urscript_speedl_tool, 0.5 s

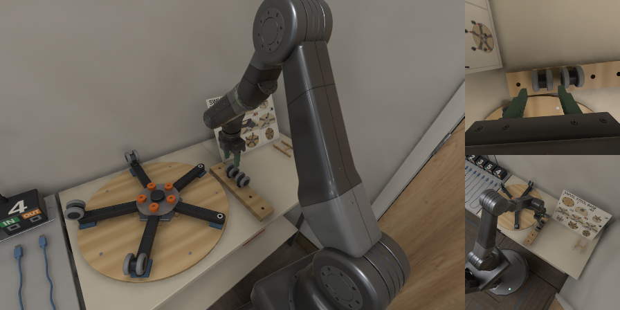R 43 536 666, 9 99 7, 61 0 -79, 55. Base. Camera 641, 5 61 79, 100 -9 0

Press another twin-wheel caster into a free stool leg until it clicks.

speedl(in_tool([-0.002, 0.000, 0.009, 0.00, 0.00, 0.01]), a=5)
rq_move(128)
set_base([0.000, 0.000, 0.000])
